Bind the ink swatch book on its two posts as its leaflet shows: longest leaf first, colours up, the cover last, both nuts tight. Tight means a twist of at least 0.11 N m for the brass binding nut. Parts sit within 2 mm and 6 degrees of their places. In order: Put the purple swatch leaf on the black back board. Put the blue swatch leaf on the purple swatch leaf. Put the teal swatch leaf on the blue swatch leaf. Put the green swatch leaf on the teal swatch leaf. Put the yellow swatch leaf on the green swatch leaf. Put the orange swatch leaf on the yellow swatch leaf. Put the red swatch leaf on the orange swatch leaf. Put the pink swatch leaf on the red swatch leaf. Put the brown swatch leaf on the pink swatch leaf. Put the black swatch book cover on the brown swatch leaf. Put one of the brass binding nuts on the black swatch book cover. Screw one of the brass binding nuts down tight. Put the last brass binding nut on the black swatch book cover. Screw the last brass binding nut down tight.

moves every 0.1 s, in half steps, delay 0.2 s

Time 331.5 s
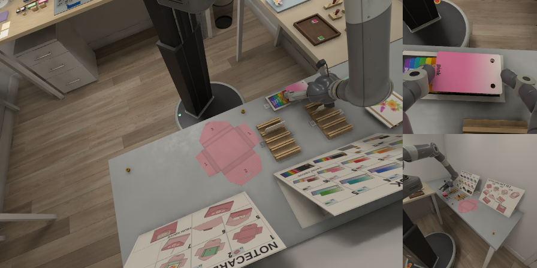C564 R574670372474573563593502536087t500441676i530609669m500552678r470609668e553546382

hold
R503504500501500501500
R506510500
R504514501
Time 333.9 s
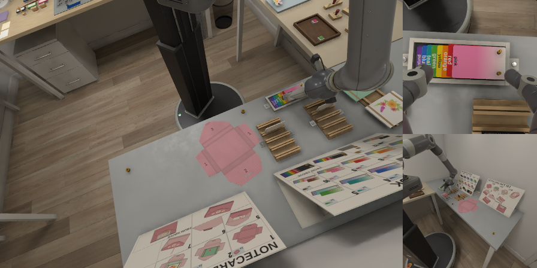C564 R571664365483587545594500535096t500439676i530622660m500558678r470621660e552529387

R448482450465500487500i500503497
R450484448463500488500i500503497r500503497
R451484450465500487500i500505496e470446509
R453484451465500487500i500503497e463448499
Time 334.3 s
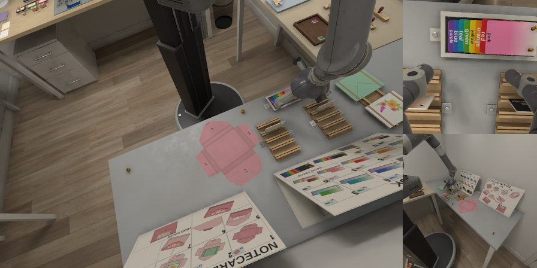C564 R560660353493598521593499535096t500439676i530620661m500558678r470622660e547512390

R450486451463500488500e449450485
R451486453465498487500i500505496e437456469
R454488455468498487500i500503497e424464456
R462488461470500490500
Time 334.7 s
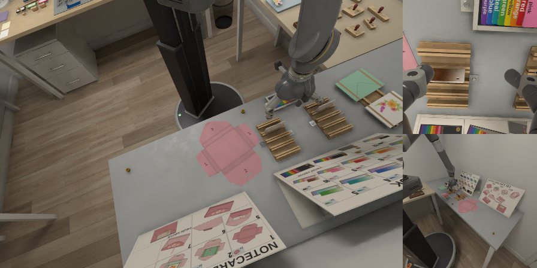C564 R549657342503600494593499536096t500439676i530619662m500558678r470622659e538501389

R471490470476500493500i500505496
R483494483487500496500i500503497
R496498493
Ri500505496
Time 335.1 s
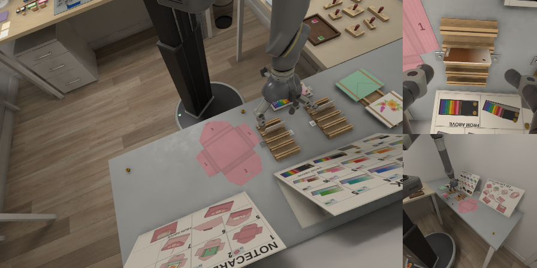C564 R542655334509596475593500536096t500439676i530620661m500558678r470622659e521495379

Ri500503497
R497502500499500499500
R497508500492500497500i500505496
R497518500483500494500i500503497
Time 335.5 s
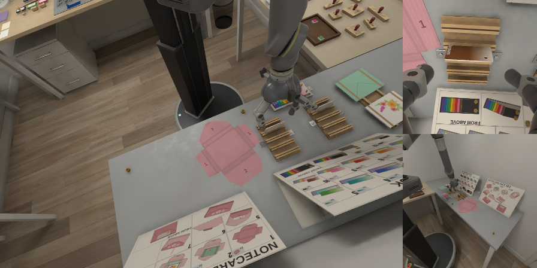C564 R542655333510596474593500536096t500439676i530620661m500558678r470622659e519494377

R499524499476498490500
R500528500472498488500i500505496
R501528501469498485500i500505496
R504530501466498485500
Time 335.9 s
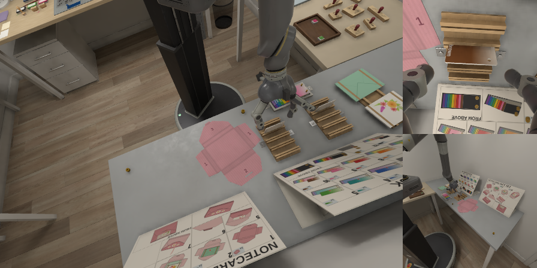C564 R541659333515591462593500536096t500439676i530618662m500558678r470622659e509499368

R501536501468498487500i500504496
R500542503468498487500i500502498
R500540503473498487500e498598460
R500534503480498491500e498580472
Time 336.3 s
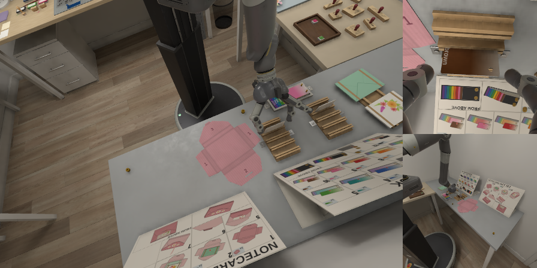C564 R542666333523578442593500537096t500439676i530624658m500558678r470622659e504514357

R497522503
R499510501496500499500
R500502500
hold
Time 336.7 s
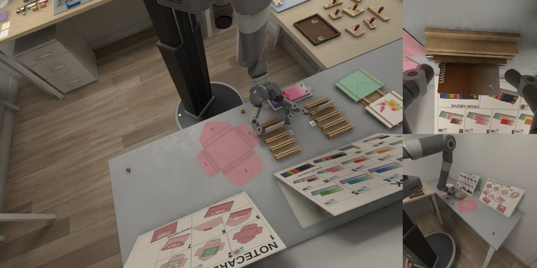C564 R542672333528570434593499538096t500439676i530625657m500558678r470622659e505530351

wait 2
Rt500505500m500495500r500502498
hold
Rm500495500
Rm500495500
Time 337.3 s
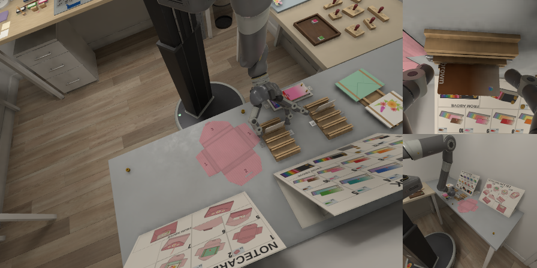C564 R542672333528569433593500538095t500440676i530625657m500558678r470622659e505531351

Rt500502500m500495500
Rt500502500m500495500
Rt500505500m500495500
Rm500495500
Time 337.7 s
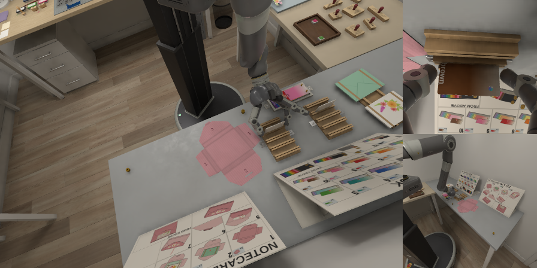C564 R542672333528569433593500538085t500444676i530625657m500551678r470621660e505531351

Rt500505500m500495500
Rt500501500i500499501m500497500
Rt500503500i500494505m500494500r500499500
Ri500493506r500497502
R500494500t500504500i500492506r500497503
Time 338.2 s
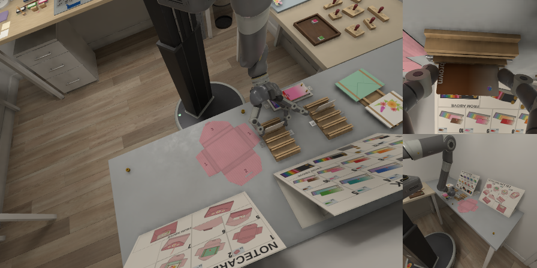C564 R542672333528569433593500538078t500446676i530624657m500548678r470621660e505531351

R500480500i500492506r500499501
R500466500503500503500i500493505
R501456499513502507500i500493505m500494499e497426525
R508456506522504512500
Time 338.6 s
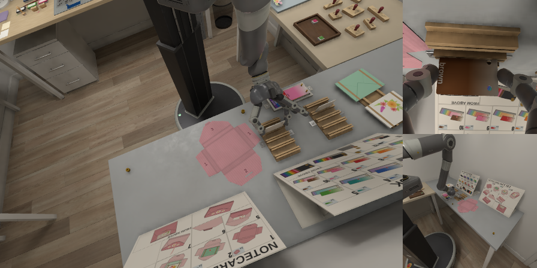C564 R542669333527570434593500538077t500447676i530615665m500547678r470616664e504529352

R520470520530504513500
R532486533534502515500
R538494539537502515500
R539496540537502515500
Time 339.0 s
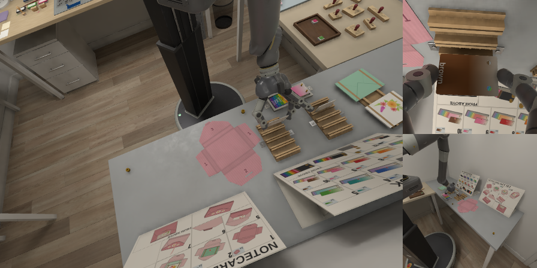C564 R544662336520582446593501536077t500447676i530609669m500547678r470616664e506512359

R535498536532500513500e561464557
R532498533528500512500e567474560
R522500526523502509500e568484562
R514500517515502507500e561492555
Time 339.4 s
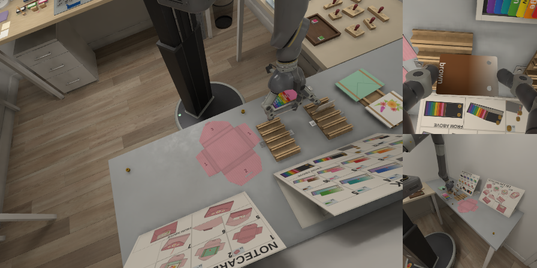C564 R551661344510594467593502536077t500447676i530609669m500547678r470616664e517502371

R511500511510500504500
R513502507507500502500e556502552
R513506507506500500500e574512570
R511504509507500502500e584516586
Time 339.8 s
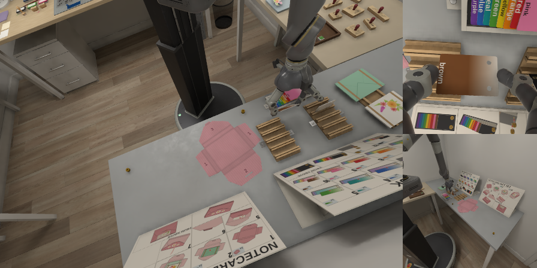C564 R555661348506597478593502536077t500447676i530609669m500547678r470616664e529499381

R507496510507500504500e577518587
R503494509507500507500e560518573
R506496509506500506500e538514547
R506500509508502506500e532518536
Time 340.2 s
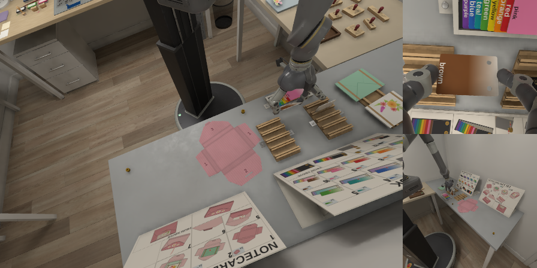C564 R557661350505598483593502536077t500447676i530609669m500547678r470616664e547502401

R518502519518500507500e542532546
R531502532528500512500e546544547
R538500539531502515500e539546534
R538500539532502516500e530546513
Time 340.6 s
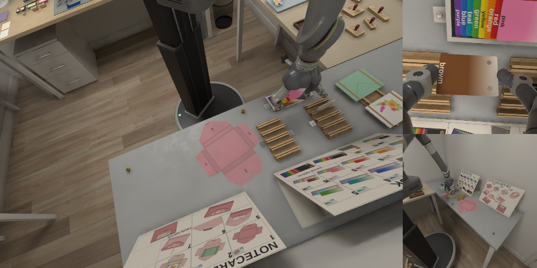C564 R560661354500600494593502536077t500447676i530609669m500547678r470616664e553506407

R535502539535500516500e521546493
R535502539537500515500e514548480
R536504540537502515500e510552470
R533508537537502515500e506556460
